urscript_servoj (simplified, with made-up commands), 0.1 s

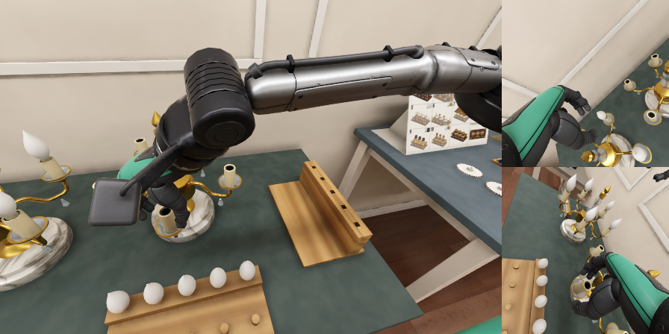R joints 120 35 -95 127 84 -57 41, 366 55 259, 2 -1 -100, 54 84 0, 49, tips 15 15 124, 24 79 126, 7 79 126, -10 41 66, -21 39 59. L joints 119 61 -68 85 88 -94 14, 536 329 462, -1 -1 -100, -98 20 1, 35, tips 15 -22 125, 23 -72 126, 7 -72 125, -10 -40 66, -22 -39 59. Torso joints 221. Base. Head -14 32. Camera 153 -22 520, 73 -21 -65, -25 -97 4
right: servoj([2.0983, 0.6174, -1.6556, 2.2171, 1.4703, -0.9874, 0.7125])
right: rq_move(125)
right: set_thumb([0.015, 0.015, 0.124])
right: set_index([0.024, 0.079, 0.126])
right: set_middle([0.007, 0.079, 0.126])
right: set_ring([-0.010, 0.041, 0.066])
right: set_little([-0.021, 0.039, 0.059])
left: servoj([2.0695, 1.0616, -1.1881, 1.4860, 1.5406, -1.6436, 0.2481])
left: rq_move(163)
left: set_thumb([0.015, -0.022, 0.125])
left: set_index([0.023, -0.072, 0.126])
left: set_middle([0.007, -0.072, 0.125])
left: set_ring([-0.010, -0.040, 0.066])
left: set_little([-0.022, -0.039, 0.059])
set_torso([0.221])
set_base([0.000, 0.000, 0.0000])
set_head([-0.2505, 0.5559])

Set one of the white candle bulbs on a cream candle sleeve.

right: servoj([2.1485, 0.5455, -1.6957, 2.3121, 1.2870, -1.1345, 1.2279])
left: rq_move(164)
left: set_thumb([0.016, -0.023, 0.125])
left: set_little([-0.021, -0.039, 0.059])
set_base([0.000, 0.000, -0.0003])
